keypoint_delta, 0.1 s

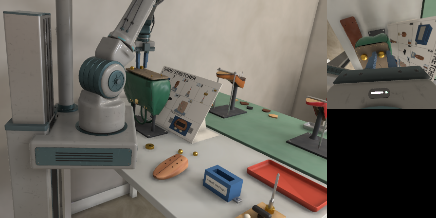R -85 267 1414, 1 100 0, 83 -1 56, 29. Base. Camera 555, 3 32 95, 100 -9 0

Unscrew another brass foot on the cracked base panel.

R501500500532500509468501491 B500500500
